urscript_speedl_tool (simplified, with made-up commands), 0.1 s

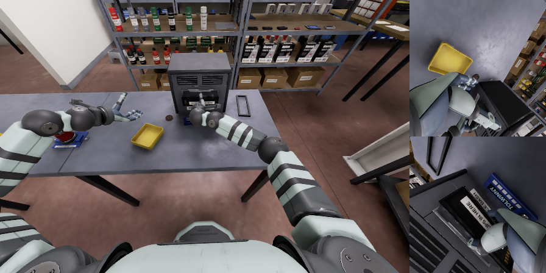R -18 427 590, -2 -27 96, -2 96 27, 47, tips 12 24 103, 24 83 105, 3 83 106, -11 83 103. L -308 369 461, 38 -9 92, -5 -100 -8, 81, tips 12 11 103, 17 -88 105, 4 -89 106, -11 -90 102. Base. Camera 569, 0 79 61, 100 0 0

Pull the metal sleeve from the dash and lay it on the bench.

right: speedl(in_tool([0.004, -0.019, -0.062, -0.01, 0.00, -0.03]), a=5)
right: rq_move(154)
right: set_thumb([0.000, 0.000, 0.000])
right: set_index([0.000, 0.000, 0.000])
right: set_middle([0.000, 0.000, 0.000])
right: set_ring([0.000, 0.000, 0.000])
left: speedl(in_tool([0.000, 0.000, 0.000, 0.00, 0.00, 0.00]), a=5)
left: rq_move(0)
left: set_thumb([0.000, 0.000, 0.000])
left: set_index([0.000, 0.000, 0.000])
left: set_middle([0.000, 0.000, 0.000])
left: set_ring([0.000, 0.000, 0.000])
set_base([0.000, 0.000, 0.00])
